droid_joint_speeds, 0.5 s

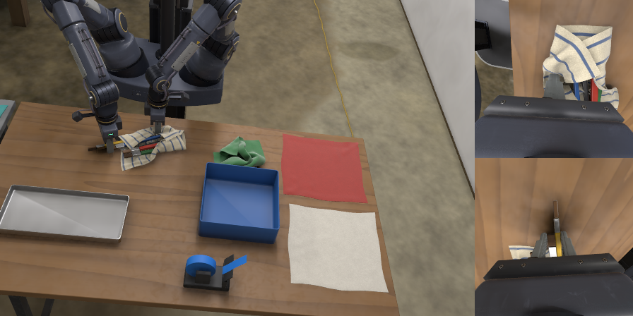R joints -1 42 14 100 -39 50 -73, 470 -128 18, 0 0 -100, -91 -40 0, 28. L joints -26 42 6 114 -34 40 -24, 368 19 15, 0 0 -100, 99 11 0, 0. Torso joints 415. Base. Camera 1624 181 1248, -68 7 -73, -3 99 12

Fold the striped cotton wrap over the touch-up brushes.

[0.30, -0.04, 0.01, -0.19, 0.04, 0.09, -0.41, 0.77, 0.00, 0.00, 0.00, 0.00, 0.00, 0.00, 0.00, 0.98, 0.000, 0.000, 0.000, 0.000]
